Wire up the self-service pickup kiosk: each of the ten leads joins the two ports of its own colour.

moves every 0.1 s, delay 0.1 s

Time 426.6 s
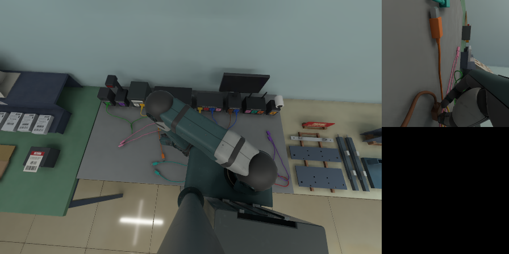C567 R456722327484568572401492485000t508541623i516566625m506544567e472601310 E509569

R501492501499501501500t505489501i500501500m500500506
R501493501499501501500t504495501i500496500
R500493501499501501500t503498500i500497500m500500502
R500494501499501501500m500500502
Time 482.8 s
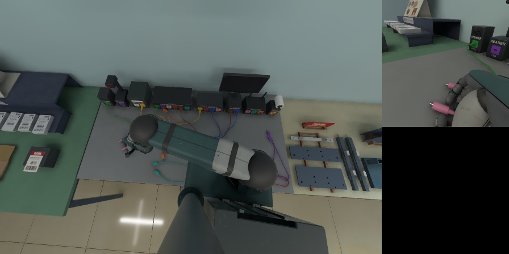C567 R392728306447579468448500585013t517527606i517567608m506543574e462604291 E509569

Rt500505500i500495500
hold
Ri501495500
Ri501495500
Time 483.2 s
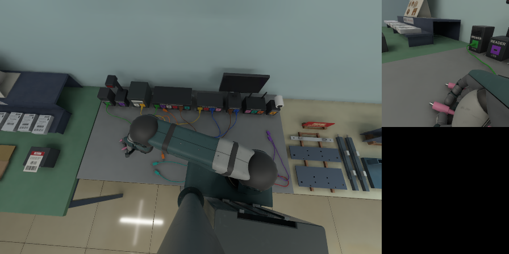C567 R392728306447579468448500585007t518531606i518563608m506543574e462604291 E509569

Ri501495500
Rt499502500i500495500
Rt499503500i500495500
Rt500502500i500501500
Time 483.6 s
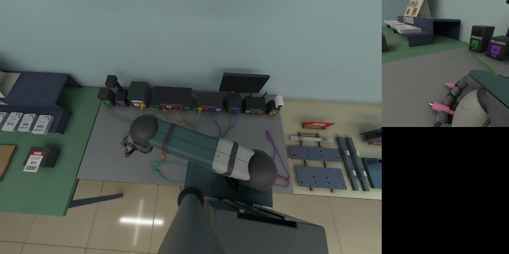C567 R392728306447579468448500585003t518533606i518558608m506543574e462604291 E509569

Rt500503498i501496498m500500499
Rt501507496i502492496m500500497
R500501500t501510495i502489495
Rt500507497i501493497m500500497
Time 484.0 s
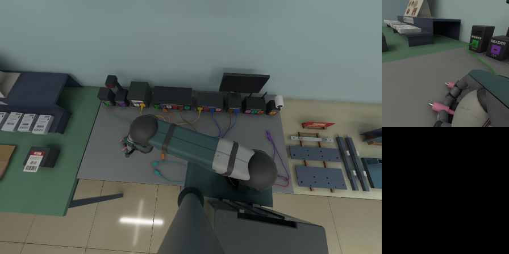C567 R392728306448579468448500585000t518534606i519556607m506543572e462604291 E509569

Rt500506498i500494497m500500497
Rt500505498i500495497m500500497
Rt500506498i501494497m500500497
R500500500t501508496i502492496m500500497
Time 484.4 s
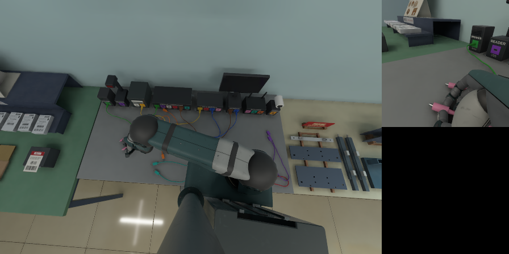C567 R392728306447579468448500585000t518534606i519556608m506543569e462604291 E509569

R500494500t501511494i502489494m500500497
R500486500t501510495i501490494m500500497
R501476501t500506497i500494496m500500497
R502468503i501494497m500501498
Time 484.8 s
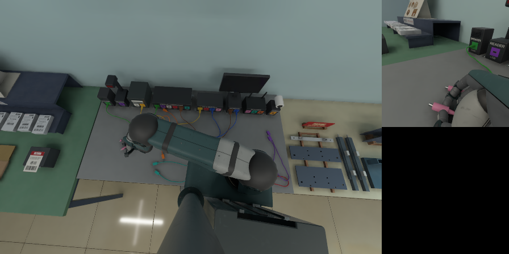C567 R392724306448579468448500585000t518534606i519556608m506543565e463602291 E509569

R504458507500501500500
R506455509500502500500m500501499
R505468506t501507497i501493496
R502485503t501508496i501492495
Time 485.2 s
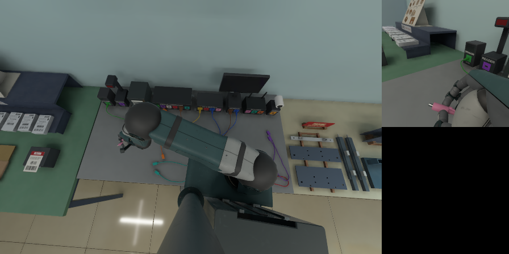C567 R394708309447579469450500586001t518534606i519556608m506545563e466587291 E509569

R502483504500501499500t501506498i501494497
R505469508500502500500
R509455511500503500500
R511449512500503500500t501506497
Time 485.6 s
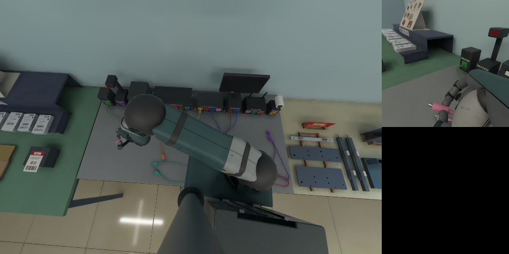C567 R396698311446579470451500587001t518534606i520556608m506545563e470579291 E509569

R509458510t501508496i500492495
R507471507500502500500t501509496i501491495
R504481504t501508496i501492495
R503482503t501506497i501494497
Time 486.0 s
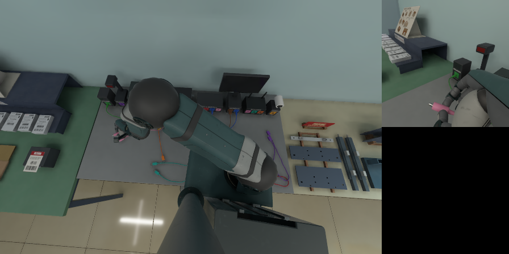C567 R399682315445579472454500589001t518534606i519556608m506545563e477564291 E509569

R507469506500501499500
R511454509500502499500
R513444510500503500500t501507497
R512446509500503500500
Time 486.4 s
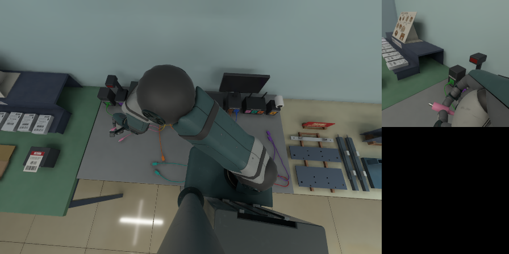C567 R402671318445579473456500590001t518534606i519556608m506545563e485555289 E509569

R507465505t501508496i502492495
R503484502t501507497i502493496
R502485503500501500500t501506498i501494497
R504472505
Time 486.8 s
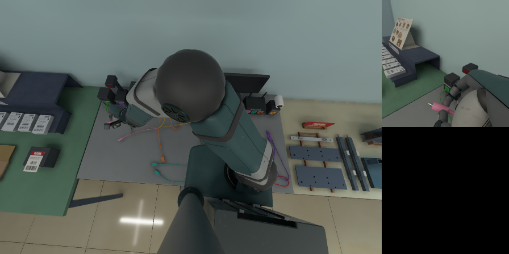C567 R405655320445579474458500591001t518534606i520556608m506545563e495545286 E509569

R507456505500502500500
R507446506
R506442507500502500500
R505442507
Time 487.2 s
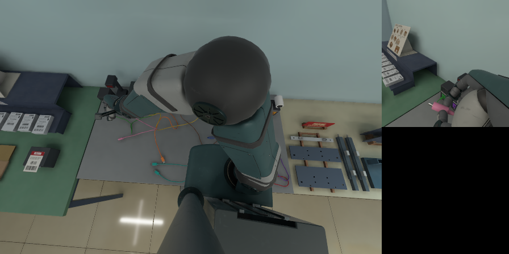C567 R407637323444579475460500592001t518534607i519556608m506545563e505537282 E509569

R504442507500501500500
R504441507500501500500
R503441506500501500500
R503441506500501500500
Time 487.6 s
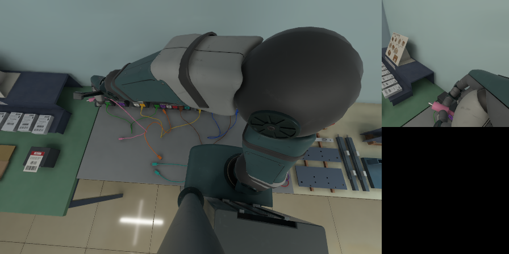C567 R409613325443579477462500593001t518534607i519556608m506545563e519531276 E509569

R503441506500501500500t501508496i501492496
R503442507500501500500t501509495i502491495
R503442507500501500500t501510495i502490494
R503443507500501500500i501491495
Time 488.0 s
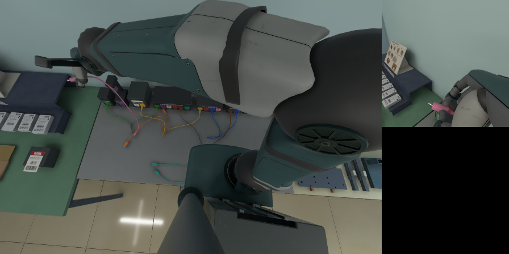C567 R410589328443579478464500593001t518534606i520556608m506545563e527528272 E509569

R503447506500501500500t501506497i500494496
R502456505500501500500
R501473503t501507497
R500490501t501508496i502492496
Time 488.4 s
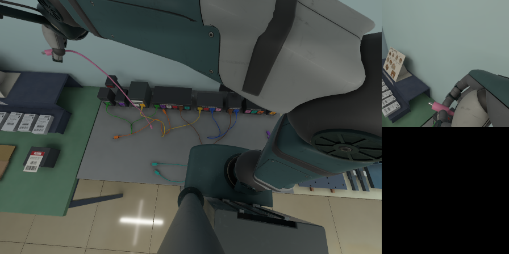C567 R411569330443579479465500594001t518534606i519556608m506545563e530528270 E509569

Ri501493496
Rt501506497i501494497
hold
hold
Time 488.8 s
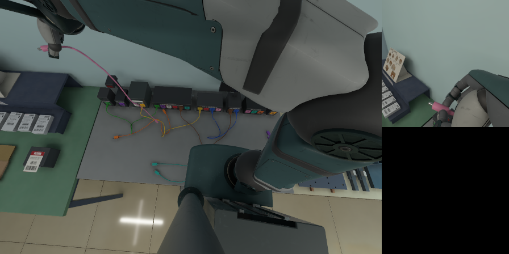C567 R411568330442579479465500594001t518534606i519556608m506545563e530528270 E509569

hold
hold
hold
hold
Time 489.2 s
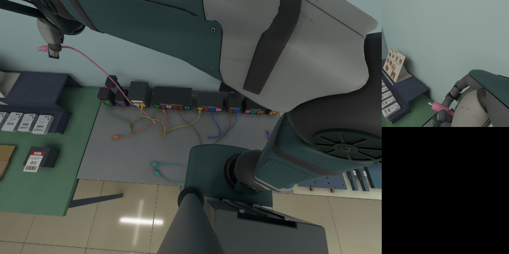C567 R411568330442579479465500594001t518534606i519556608m506545563e530528270 E509569

hold
hold
hold
hold
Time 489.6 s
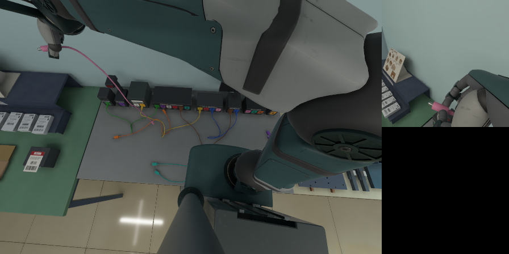C567 R411568330442579479465500594001t518534606i519556608m506545563e530528270 E509569

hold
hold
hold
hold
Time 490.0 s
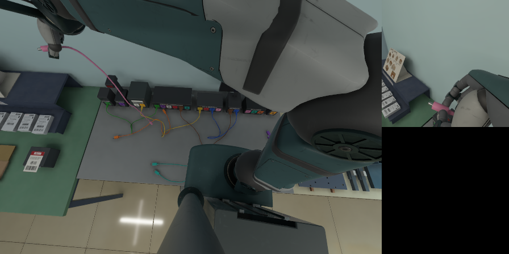C567 R411568330442579479465500594001t518534606i519556608m506545563e530528270 E509569

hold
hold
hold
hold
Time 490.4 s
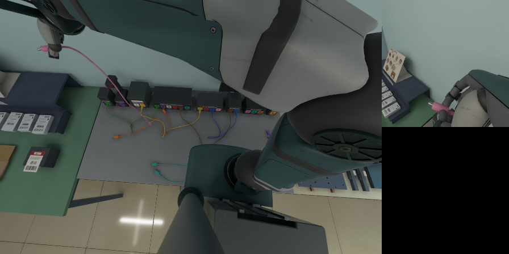C567 R411568330442579479465500594001t518534606i519556608m506545563e530528270 E509569

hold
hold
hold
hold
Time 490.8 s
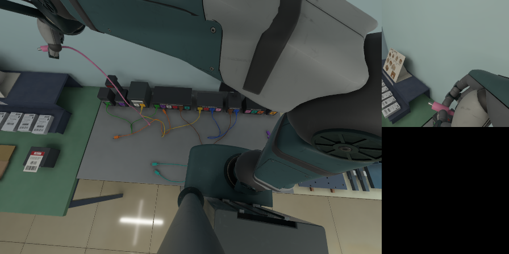C567 R411568330442579479465500594001t518534606i519556608m506545563e530528270 E509569

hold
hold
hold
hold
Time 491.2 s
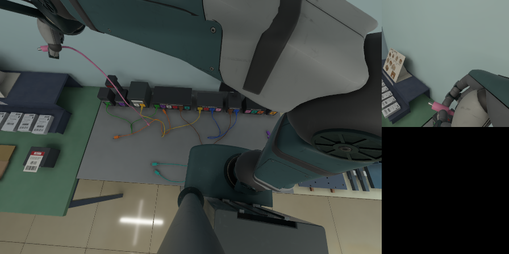C567 R411568330442579479465500594001t518534606i519556608m506545563e530528270 E509569

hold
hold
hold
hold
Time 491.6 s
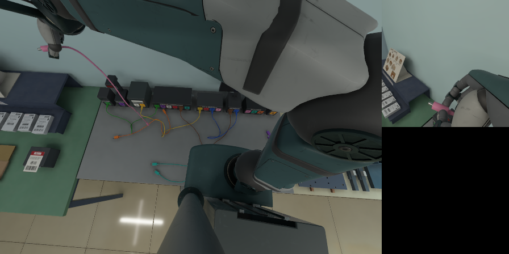C567 R411568330442579479465500594001t518534606i519556608m506545563e530528270 E509569

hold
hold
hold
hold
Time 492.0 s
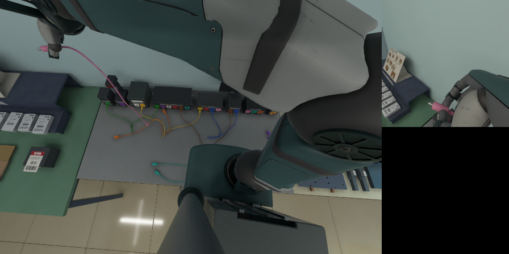C567 R411568330442579479465500594001t518534606i519556608m506545563e530528270 E509569

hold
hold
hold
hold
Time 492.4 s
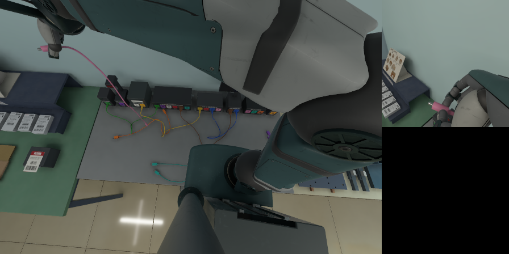C567 R411568330442579479465500594001t518534606i519556608m506545563e530528270 E509569

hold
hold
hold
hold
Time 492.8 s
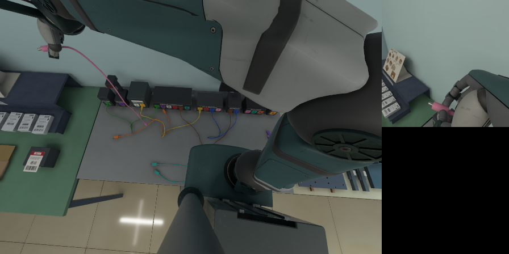C567 R411568330442579479465500594001t518534606i519556608m506545563e530528270 E509569

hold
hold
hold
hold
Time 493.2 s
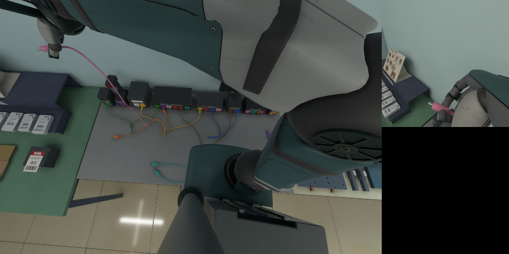C567 R411568330442579479465500594001t518534606i519556608m506545563e530528270 E509569

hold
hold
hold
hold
R516500500495503495500
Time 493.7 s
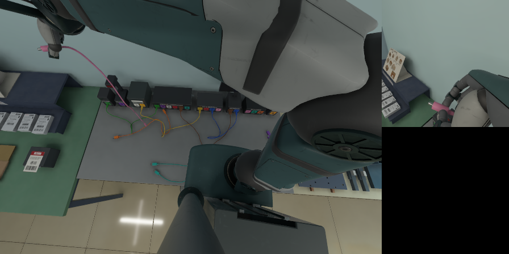C567 R411568330442579479465500594001t518534606i519556608m506545563e530528270 E509569

R533500499491506491500
R547498499487509487500t500506498i501493496
R554498499485511485500t500508497i501491495
R556499500484512483500t501509496i502490494
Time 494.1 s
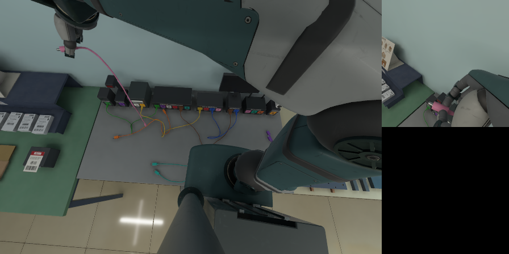C567 R425568330451583473475517595001t518534606i519556608m506545563e534527268 E509569

R556500500484512483500t501511495i502489493
R557501500484513483500t501512494i502488492
R558503500484515484500t502514493i500488491
R557509501484515484500
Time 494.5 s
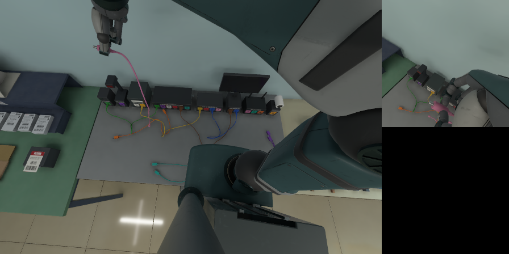C567 R448568328463585462499541591000t517534606i522555608m506545563e539527266 E509569

R556516501484516485500t503513493
R551527502486515487500
R544537501488513490500
R531545501493509493500
